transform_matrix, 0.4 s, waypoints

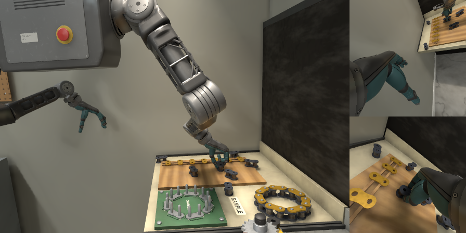R 322 -482 32, 1 -4 -100, 15 -99 4, 1, tips 15 35 123, 17 58 125, 6 44 72, -10 41 63. L 352 121 209, -1 -1 -100, -71 71 0, 96, tips 15 12 123, 21 -106 124, 4 -106 125, -13 -107 122. Base. Camera -713 -439 456, 97 14 -18, 14 -99 -5
right matrix: 0.989 0.149 0.009 0.322 0.149 -0.988 -0.040 -0.482 0.003 0.040 -0.999 0.032; gripper: 0.001; thumb: 0.015 0.035 0.123; index: 0.017 0.058 0.125; middle: 0.006 0.044 0.072; ring: -0.010 0.041 0.063
left matrix: -0.706 -0.709 -0.006 0.352 -0.708 0.706 -0.009 0.121 0.011 -0.002 -1.000 0.209; gripper: 0.096; thumb: 0.015 0.012 0.123; index: 0.021 -0.106 0.124; middle: 0.004 -0.106 0.125; ring: -0.013 -0.107 0.122
base: 0.000 0.000 0.000

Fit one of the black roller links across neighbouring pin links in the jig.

right matrix: 0.992 0.122 0.009 0.308 0.123 -0.992 -0.041 -0.472 0.004 0.042 -0.999 0.077; gripper: 0.000; thumb: 0.016 0.046 0.120; index: 0.018 0.046 0.121; middle: 0.006 0.044 0.068; ring: -0.010 0.041 0.059
left matrix: -0.706 -0.708 -0.006 0.352 -0.708 0.706 -0.009 0.121 0.011 -0.002 -1.000 0.209
